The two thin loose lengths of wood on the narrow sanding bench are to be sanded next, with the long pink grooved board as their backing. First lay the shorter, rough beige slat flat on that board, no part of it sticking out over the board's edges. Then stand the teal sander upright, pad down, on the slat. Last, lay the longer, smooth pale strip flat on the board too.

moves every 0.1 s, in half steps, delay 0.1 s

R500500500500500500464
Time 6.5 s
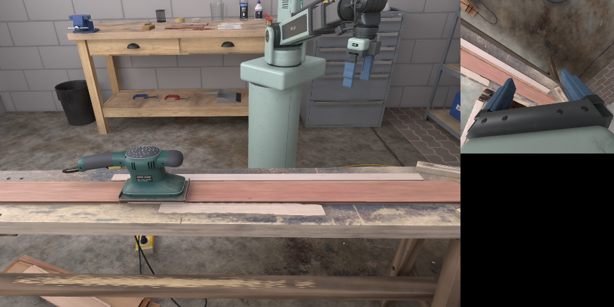C529 R595577491500600500573500568094e590526515

R489506491500498500500
R472516477500494500500
R450528461500488500500
R432538448500484500500
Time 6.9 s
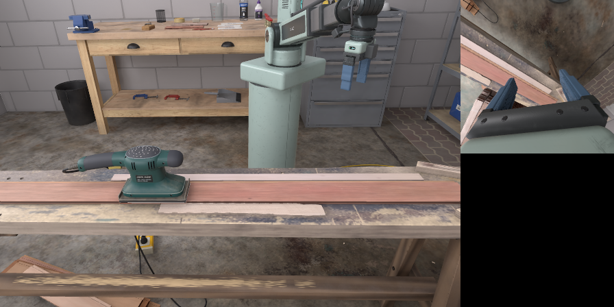C529 R591579488500600500571500570082e588528513

R419542439500480500500
R416544436500480500500
R416546436500480500500
R416546436498480501500
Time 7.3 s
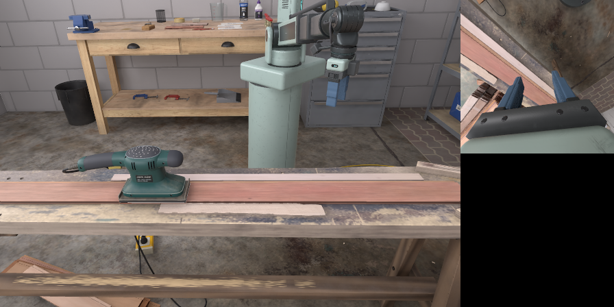C529 R574588475501600501561499579058e574535501

R416544436499480502500
R416544438499482502500
R416544436500482500500
R418546437500480500500
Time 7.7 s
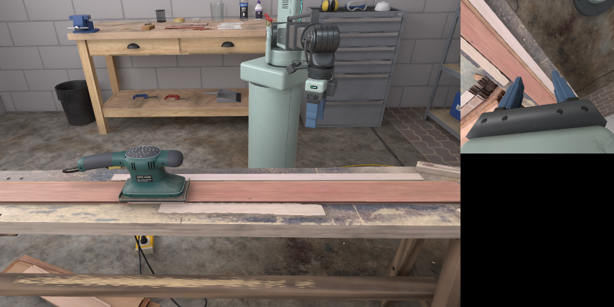C529 R556598462500600500549500587058e559543488

R418544437498480501500
R416546438498480501500
R418544437501482502500
R415546434501482502500
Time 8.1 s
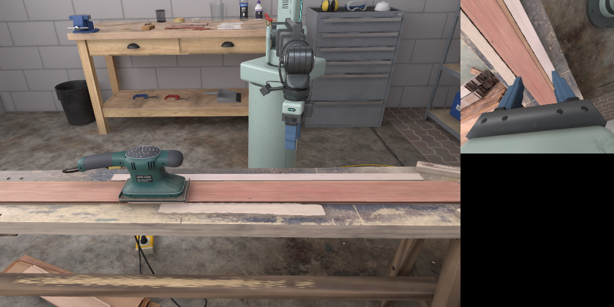C529 R538608449501600500535500594058e544551475

R418542437498480501500
R416546438498480501500
R416546436500480500500
R417544435500480500500
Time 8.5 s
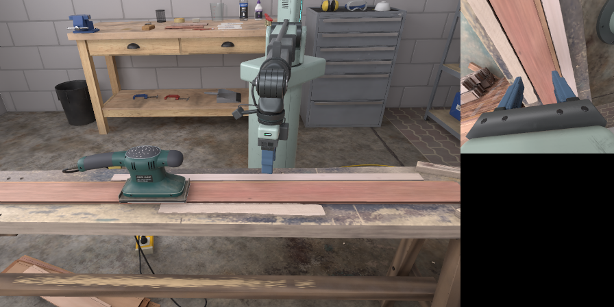C529 R521617435500600500522500598058e528559461

R418544437500482500500
R418544437499482502500
R432538448499484502500
R451526463500488500500
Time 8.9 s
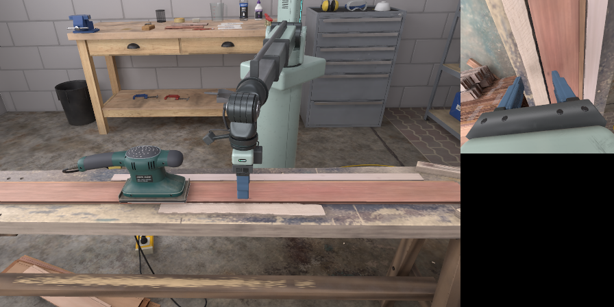C529 R503627422500600500508500600058e512568447

R470514478500494500500
hold
hold
R500500500
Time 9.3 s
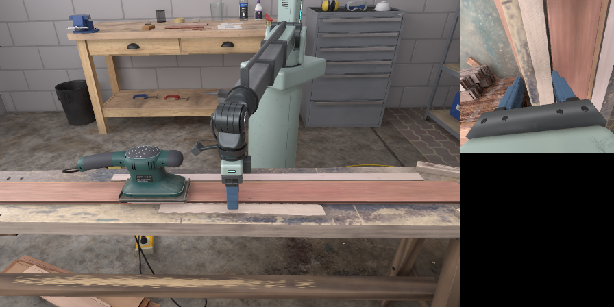C529 R498629418500600500504500600058e505571442

hold
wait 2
R501520498
R501538496
R500540494
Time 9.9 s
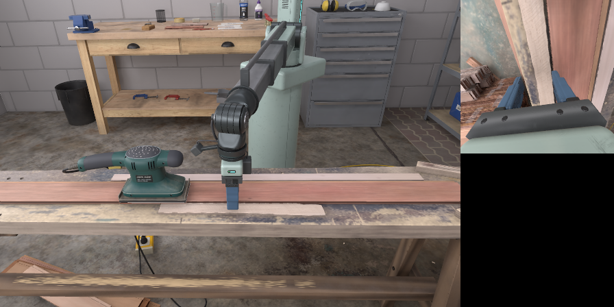C529 R498631418500600500504500600058e505572442

R499530496500498500500
R499524498
R499520498
R501512491
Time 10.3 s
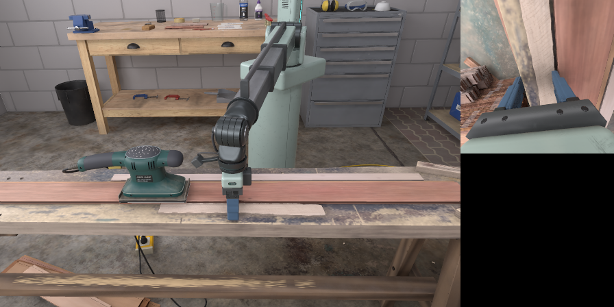C529 R498638417500600500503500600058e505579441

R501506483
R499506477
R497506478
hold
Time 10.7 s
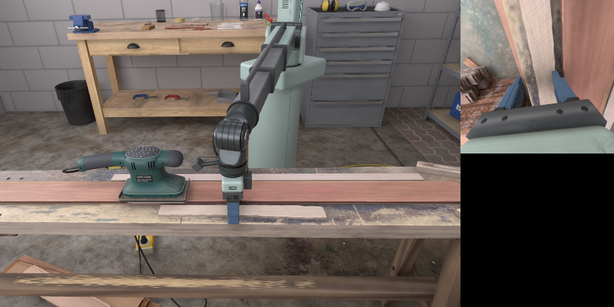C529 R498639414500600501503499600058e505579438

R500506494
hold
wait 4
R499496496
R499488498
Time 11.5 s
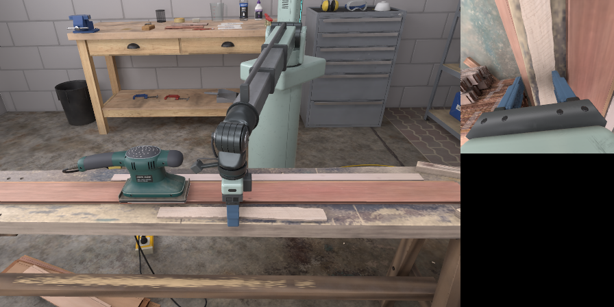C529 R498639413500600501503499600058e505579436

R500488508
R501494518
R500498519
R501500516500502500500
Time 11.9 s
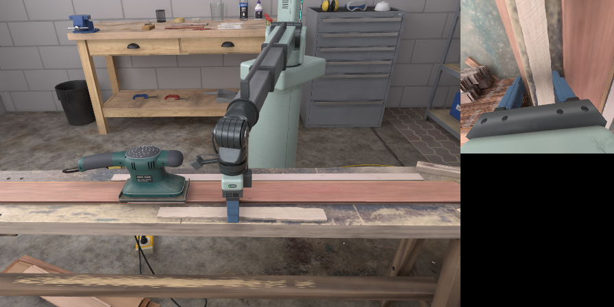C529 R498637415500600500503500600058e505578438

R501508510
R501514504
R500516500
R500514500
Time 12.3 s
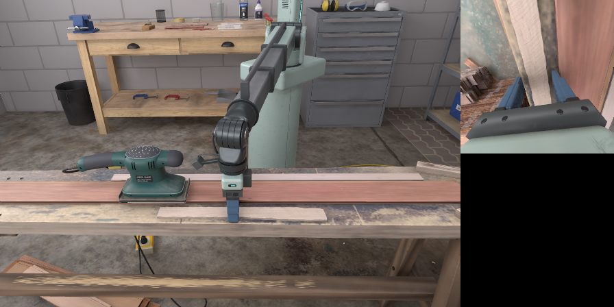C529 R498639416500600500504500600058e505579440

R500510500
hold
hold
R500498500500500500460
R500498500500500500460
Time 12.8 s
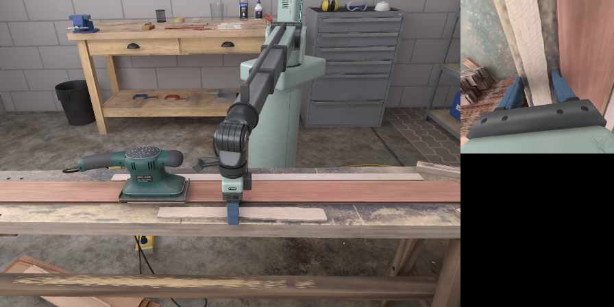C529 R498640416500600500504500600058e505581440

R500500500500500500460
hold
hold
R500500500500500500460
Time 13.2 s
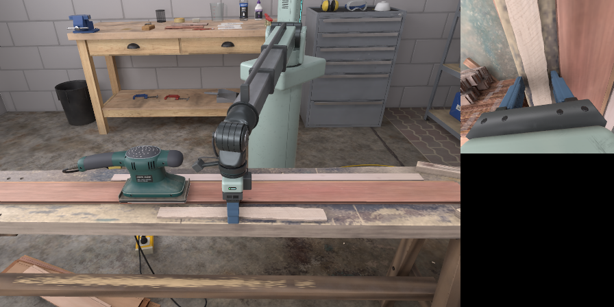C529 R498640416500600500504500600050e505581440

R500500500500500500490
R500500500500500500490
R500500500500500500490
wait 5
R504480499
R514462498
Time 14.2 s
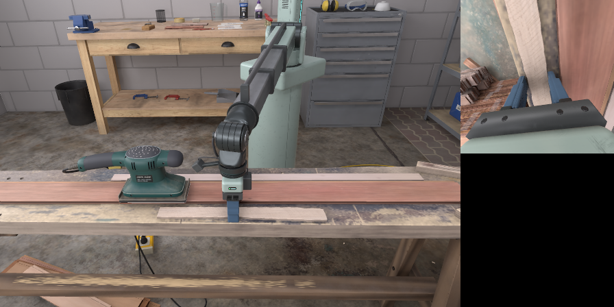C529 R498640416500600500504500600043e505581440

R543462497
R572476497
R597486497
R611492500
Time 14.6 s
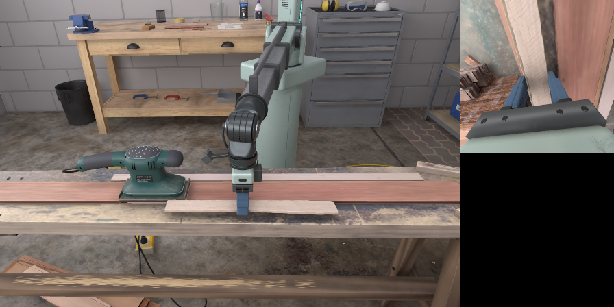C529 R507634416500600500504500600043e513575440

R612496505
R615498513
R613498522
R611500529
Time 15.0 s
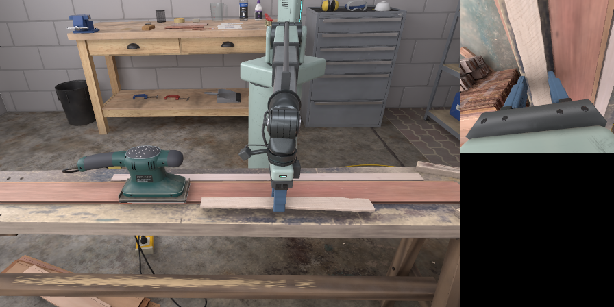C529 R530633417499600500504500600043e534574442

R612500533
R611500533
R611498533
R609500534
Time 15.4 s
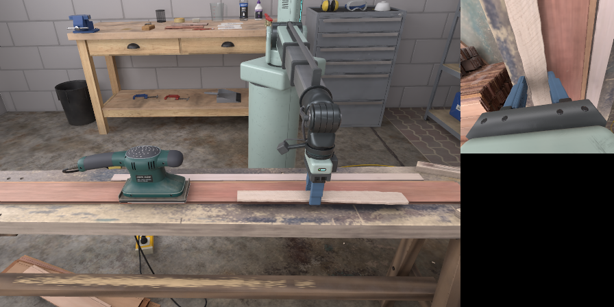C529 R554633423499600500504500600043e556574448

R613500534
R609500534
R597502529
R583504525
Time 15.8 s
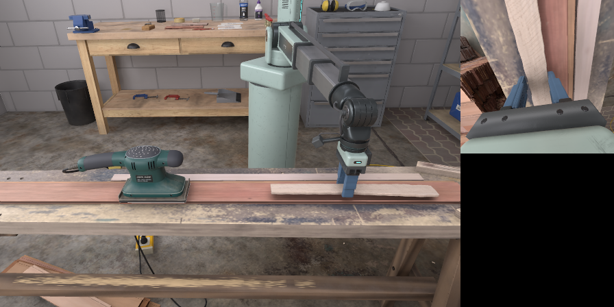C529 R577633431499600500504500600043e576574455

R565508520
R546508515
R525504507
hold
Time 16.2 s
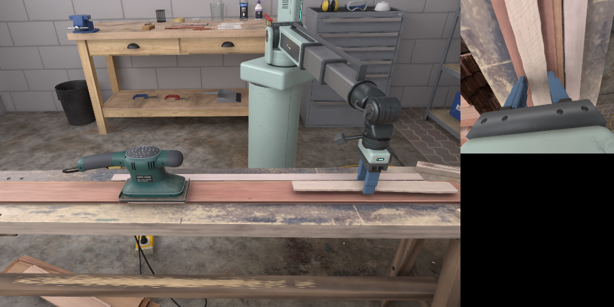C529 R592634435500600500504500600043e589575460

R500500500
hold
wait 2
R500506500
R498512501
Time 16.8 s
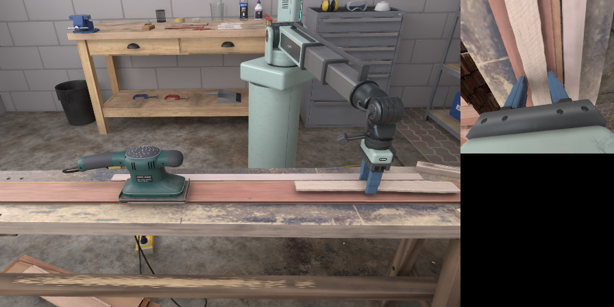C529 R593634435500600500504500600043e589575460

R498516501
R499514502500502500516
R501508502
hold
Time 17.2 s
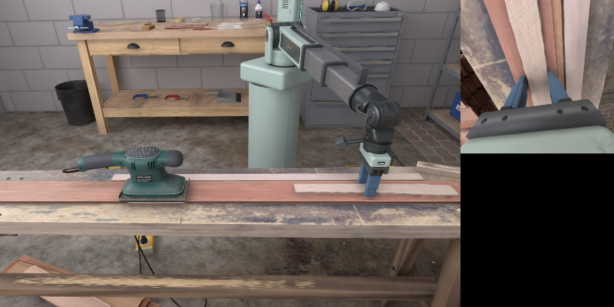C529 R593637436500600500505500600043e589578460

R500502500
hold
hold
hold
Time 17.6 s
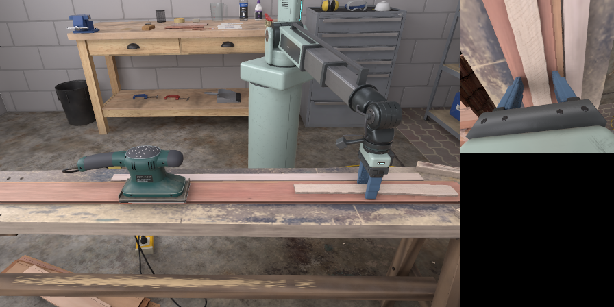C529 R593637436500600500505500600059e589578460

hold
R498478501
R494456500500500500535
R471444501
R446446500
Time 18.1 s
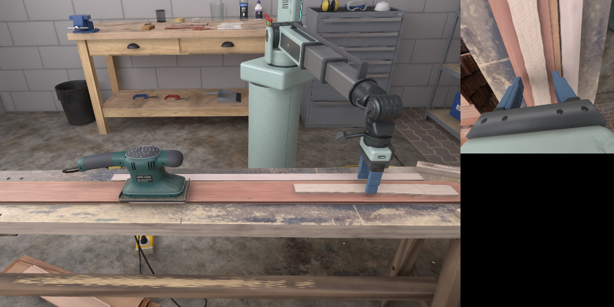C529 R591631436500600500505500600059e589574460

R419454502
R402464501
R394472501
R394474501500498500500
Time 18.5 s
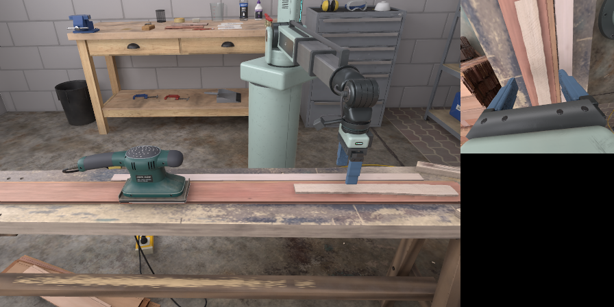C529 R573622436500600500505500600088e575565461

R392472502
R392472502
R394472501
R394474501
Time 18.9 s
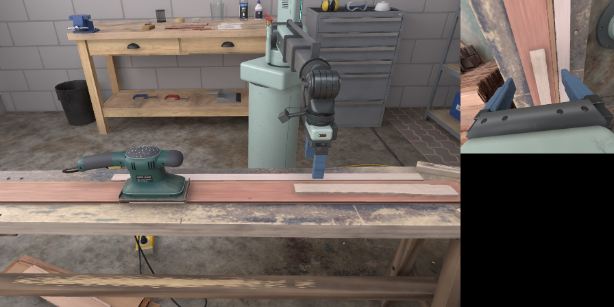C529 R550616436500600500504500600094e555560461

R394474501
R390472502
R394470501
R392472502
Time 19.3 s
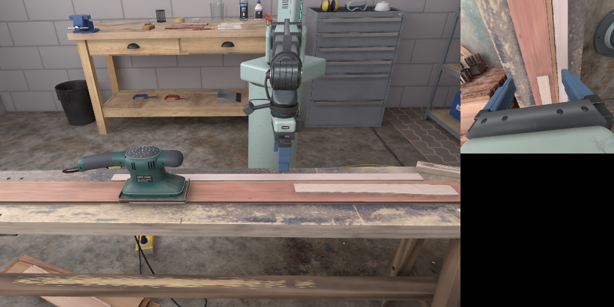C529 R528610437500600500504500600094e535555461

R394474501
R390472502
R392470502
R394472501
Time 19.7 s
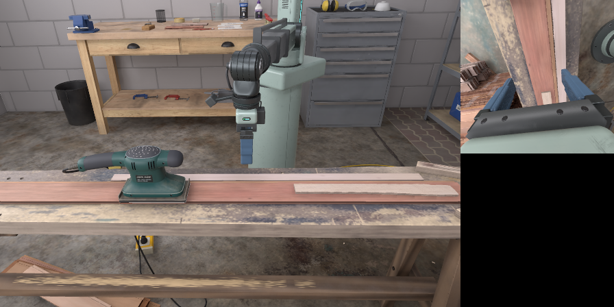C529 R505604437500600500504500600094e514550461

R396474501
R394474501
R390476502
R392482502
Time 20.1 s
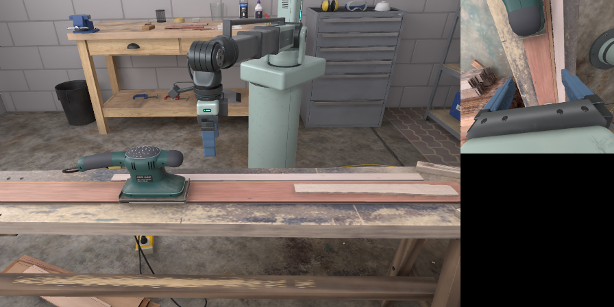C529 R482599437500600500504500600094e494545460

R394488501
R389494500500498500500
R390500502
R392504502
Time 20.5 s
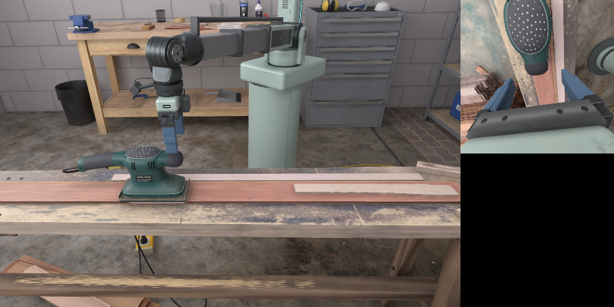C529 R459597438501600500503500600094e473542460

R394504501
R396504501
R421502501
R448502501
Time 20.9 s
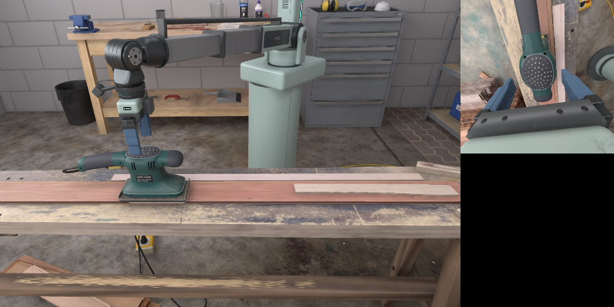C529 R437597438501600500503500600094e452543459

R471502501
hold
hold
hold
hold
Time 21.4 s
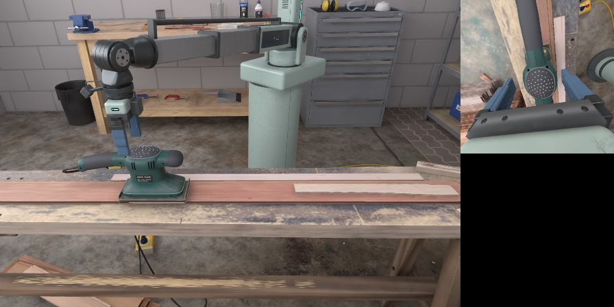C529 R432598438500600500503500600094e445543459

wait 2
R505516503
R510534505500502500500
R509542503
R505540503
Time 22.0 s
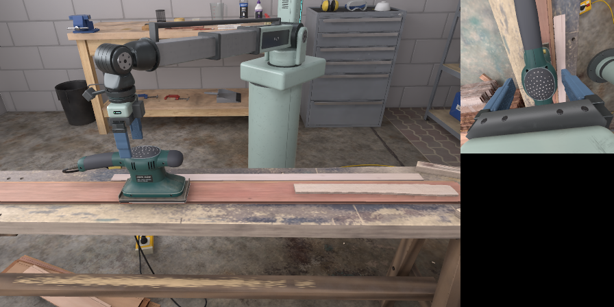C529 R433601438500600500504500600094e446546459

R502538501
R500538500
R499538498
R500536500
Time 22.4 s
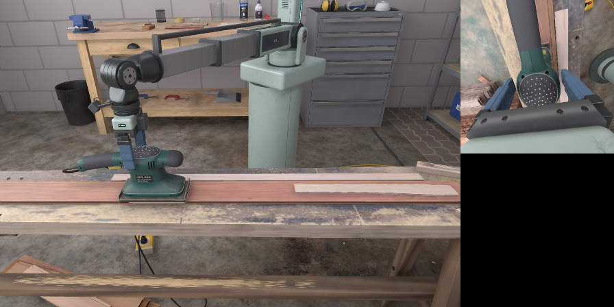C529 R433609439500600500504500600094e447553460

R500534500
R500530500
R500518500
hold
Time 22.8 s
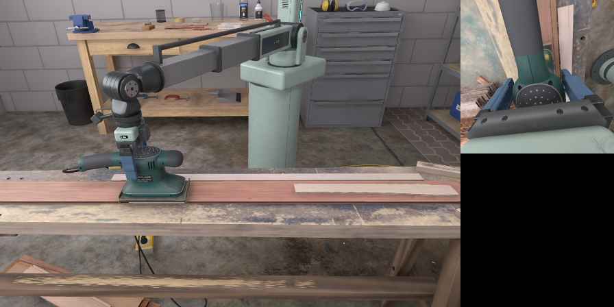C529 R433617439500600500504500600094e447560460

R500500500
R500500500500500500460
R500500500500500500460
R500500500500500500460
hold
R500500500500500500460
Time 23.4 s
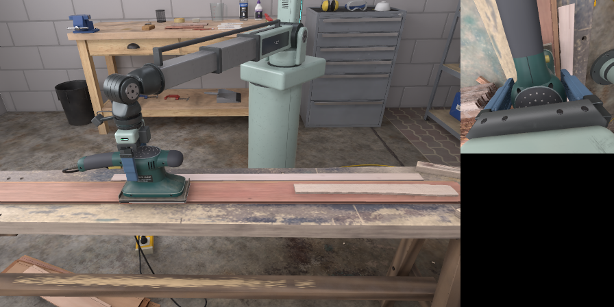C529 R433618439500600500504500600090e447561460

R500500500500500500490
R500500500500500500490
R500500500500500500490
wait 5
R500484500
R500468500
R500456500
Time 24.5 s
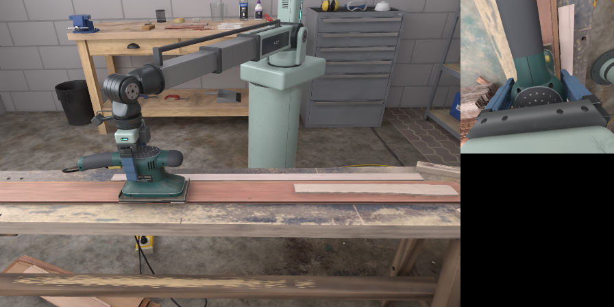C529 R433617439500600500504500600090e447560460

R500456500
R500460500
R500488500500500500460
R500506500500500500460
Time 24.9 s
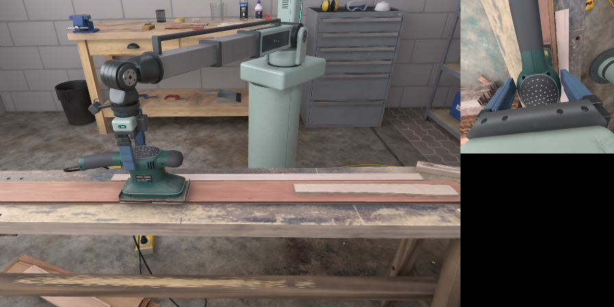C529 R433609439500600500504500600091e447553460

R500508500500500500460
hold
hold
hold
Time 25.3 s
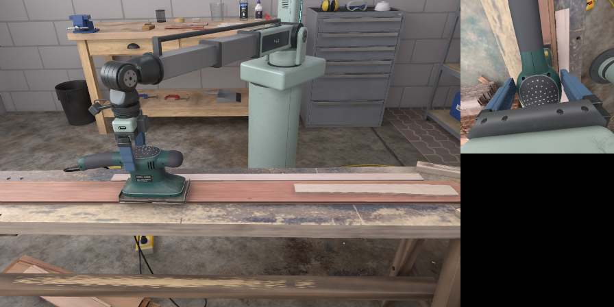C529 R433610439500600500504500600091e447554460

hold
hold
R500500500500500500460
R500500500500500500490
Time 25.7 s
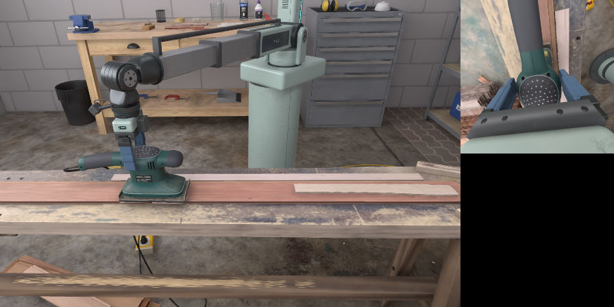C529 R433610439500600500504500600086e447554460

R500500500500500500508
hold
hold
hold
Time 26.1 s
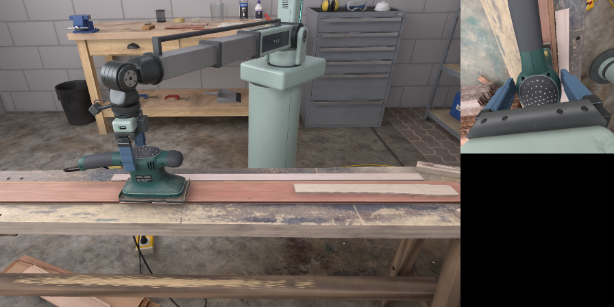C529 R433610439500600500504500600094e447554460

hold
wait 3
R500516500500502500500
R500530500500504500500
R500538500
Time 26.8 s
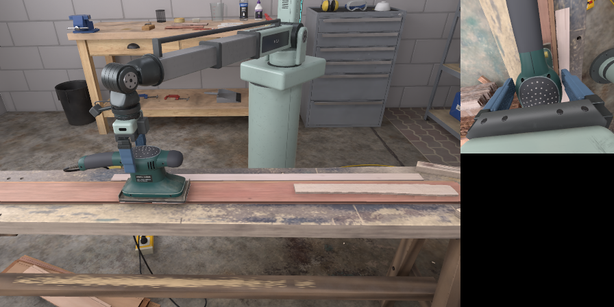C529 R433612439500600500505500600094e447555460

R500534500
R500520500
R500506500
hold
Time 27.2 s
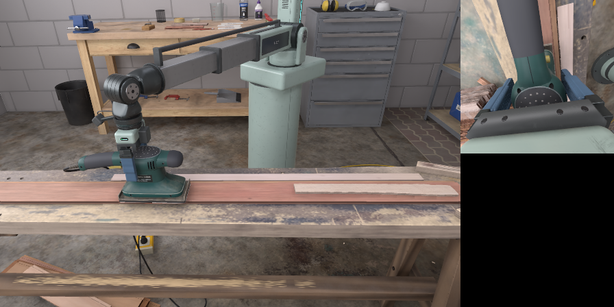C529 R433618439500600500506500600094e447561460

R500500500500500500460
R500500500500500500460
R500500500500500500460
R500500500500500500460
R500500500500500500490
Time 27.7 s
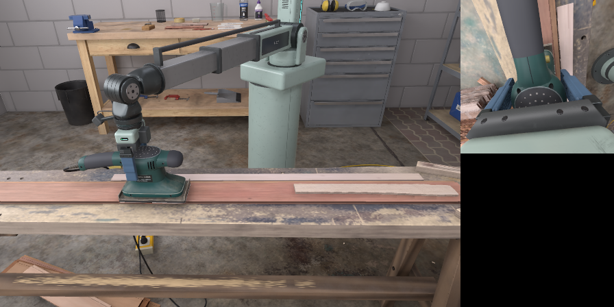C529 R433618439500600500506500600090e447561460

R500500500500500500490
R500500500500500500490
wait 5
R500484500
R500468500
R500456500
R502458499
R499460498
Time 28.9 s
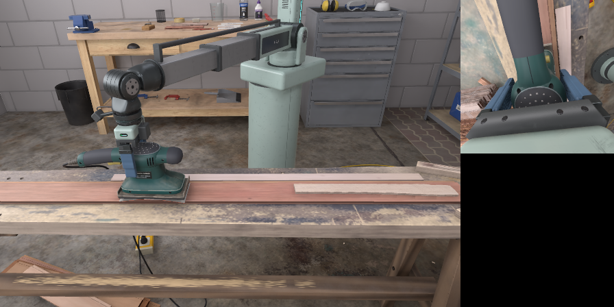C529 R433614439500600500506500600090e447557460

hold
hold
hold
hold
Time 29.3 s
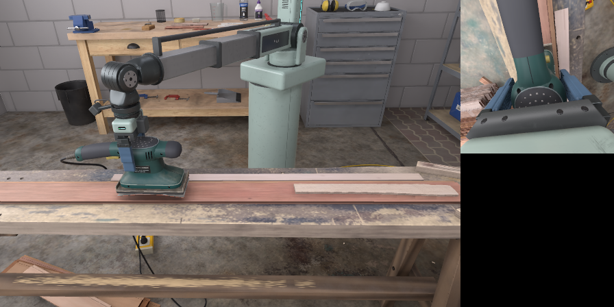C529 R433610439500600500506500600090e447554460

R525490501
R554490500
R587490498
R602490498
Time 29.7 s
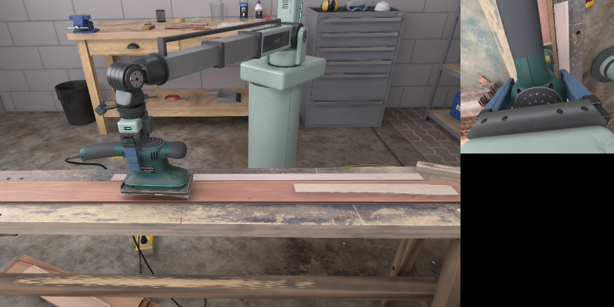C529 R439610439499600500506500600090e452554460

R615492498
R617492500
R618492497
R616490496
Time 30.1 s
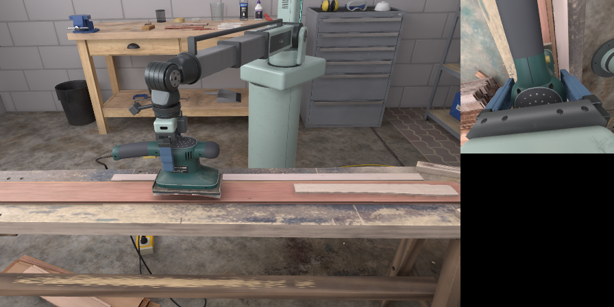C529 R461611438499600500506500600090e473554461

R614490497
R616490498501498498500
R616492498
R618492497
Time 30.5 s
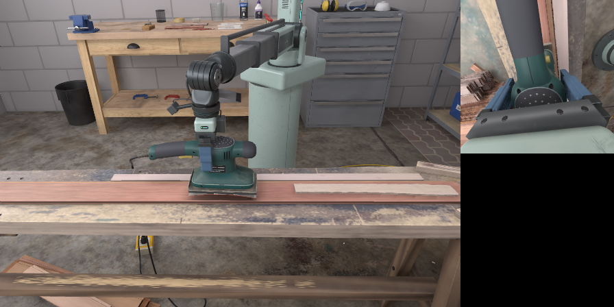C529 R486611437499600500506500600090e495554461

R615492498
R618492497
R616490498499498498500
R616490498
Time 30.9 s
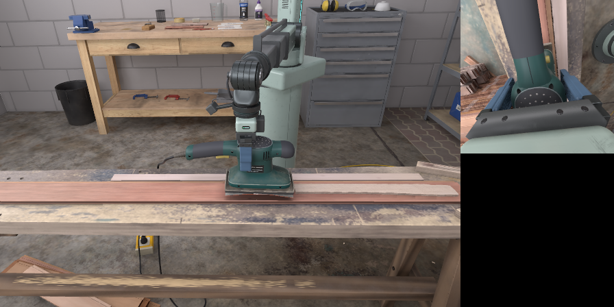C529 R510611437499600501506500600090e517555461

R616492498
R616492498
R614492497
R616490498
